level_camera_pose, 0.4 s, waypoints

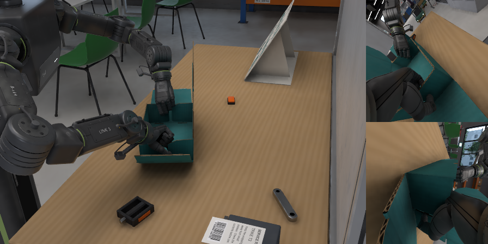R -53 632 972, 73 68 -7, -1 11 99, 0, tips 18 31 90, 16 42 92, 6 39 52, -9 36 47, -18 35 42. L -86 628 1206, 14 99 9, 0 -9 100, 2, tips 16 -26 90, 17 -41 90, 5 -40 54, -9 -36 47, -18 -35 42. Base. Camera 664, -2 48 88, 100 4 0
R487658493573568493499511599000t500500500i500500500m500500500r500500500l500500500 L478657552514599509500491600002t500500500i500500500m500500500r500500500l500500500 B500500500

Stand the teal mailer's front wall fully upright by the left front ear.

R487659492573568493499511599001t503519486i503488492m500499501l501499501 L478647552514599509500491600009t499503500i498488501m500503508r500501504l500502506
